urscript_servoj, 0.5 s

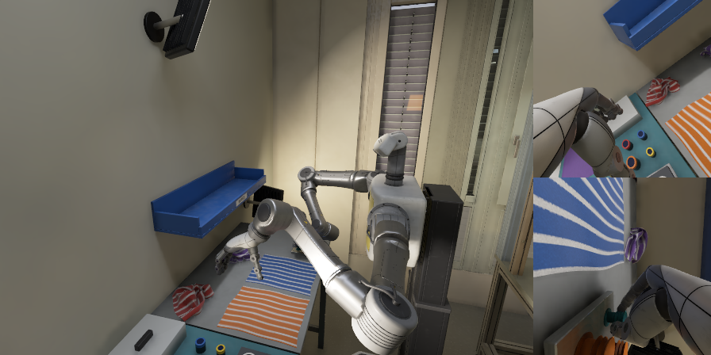R joints 79 40 -110 134 -162 110 -102, 464 -219 42, 34 -66 -67, 90 43 4, 7, tips 16 35 134, 17 67 135, 7 48 68, -11 46 60. L joints -1 85 22 133 77 -81 41, 488 466 315, 0 0 -100, -100 0 0, 104, tips 9 10 133, 25 -112 135, 7 -113 135, -11 -113 131. Torso joints 754. Base. Camera 159 1179 831, 31 -91 -28, -95 -32 -1
servoj([1.3791, 0.7013, -1.9165, 2.3464, -2.8268, 1.9239, -1.7743]) # right
rq_move(238) # right
set_thumb([0.016, 0.035, 0.134]) # right
set_index([0.017, 0.067, 0.135]) # right
set_middle([0.007, 0.048, 0.068]) # right
set_ring([-0.011, 0.046, 0.060]) # right
servoj([-0.0129, 1.4854, 0.3907, 2.3181, 1.3381, -1.4197, 0.7188]) # left
rq_move(0) # left
set_thumb([0.009, 0.010, 0.133]) # left
set_index([0.025, -0.112, 0.135]) # left
set_middle([0.007, -0.113, 0.135]) # left
set_ring([-0.011, -0.113, 0.131]) # left
set_torso([0.754])
set_base([0.000, 0.000, 0.0000])

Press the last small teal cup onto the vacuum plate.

servoj([1.3725, 0.7004, -1.9230, 2.3394, -2.8349, 1.9176, -1.7718]) # right
rq_move(255) # right
set_thumb([0.018, 0.053, 0.129]) # right
set_index([0.020, 0.050, 0.129]) # right
servoj([-0.0106, 1.4873, 0.3886, 2.3168, 1.3391, -1.4190, 0.7191]) # left
set_base([0.000, 0.000, 0.0002])
